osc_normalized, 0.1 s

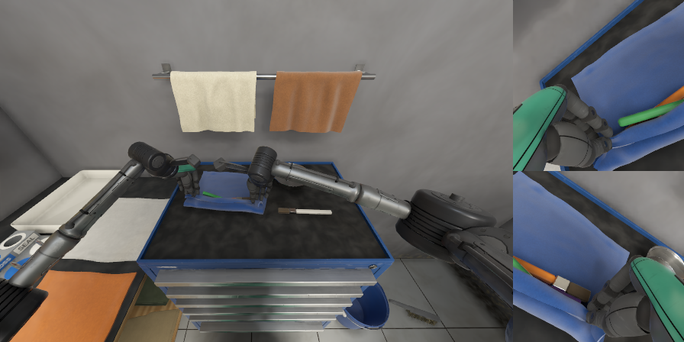R 501 11 156, -8 9 -99, 99 -8 -9, 0, tips 14 39 126, 19 50 125, 4 50 125, -12 47 122, -28 49 110. L 526 217 157, -10 -8 -99, -99 10 9, 0, tips 17 -40 125, 24 -53 126, 5 -51 125, -12 -46 122, -27 -49 109. Base. Head 0 36. Camera 101 0 578, 79 0 -61, 0 -100 0

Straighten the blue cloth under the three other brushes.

[0.011, -0.003, 0.001, -0.001, 0.007, 0.001, 1.00, 0.000, 0.000, 0.000, 0.000, 0.000, 0.000, 0.000, 0.000, 0.000, 0.000, 0.000, 0.000, 0.000, 0.000, 0.000, 0.009, 0.001, 0.002, 0.000, 0.013, 0.000, 0.99, 0.000, 0.000, 0.000, 0.000, 0.000, 0.000, 0.000, 0.000, 0.000, 0.000, 0.000, 0.000, 0.000, 0.000, 0.000, 0.000, 0.000, 0.000, 0.000, 0.000]
